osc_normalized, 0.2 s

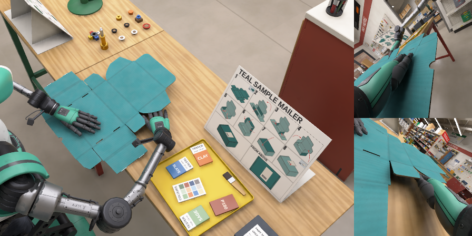R 617 -113 784, 13 27 -95, 43 85 30, 27, tips 55 104 75, 26 140 101, 4 151 106, -18 145 97, -39 121 88. L 372 86 767, 22 -33 -92, -48 78 -39, 32, tips 55 -104 75, 27 -145 95, 4 -157 98, -18 -148 93, -40 -124 84. Base. Camera 126 -884 2048, 38 48 -79, 79 -61 0

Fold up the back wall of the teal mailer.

[0.090, 0.127, -0.012, 0.028, -0.004, 0.124, 0.43, 0.006, 0.002, -0.005, 0.000, 0.000, 0.000, 0.006, 0.001, -0.007, 0.000, 0.000, 0.000, 0.000, 0.000, 0.000, 0.000, 0.000, 0.000, 0.000, 0.000, 0.000, 0.66, 0.000, 0.000, 0.000, 0.000, 0.000, 0.000, 0.000, 0.016, 0.011, 0.007, 0.015, 0.015, 0.000, 0.004, 0.005, 0.000, 0.000, 0.000]
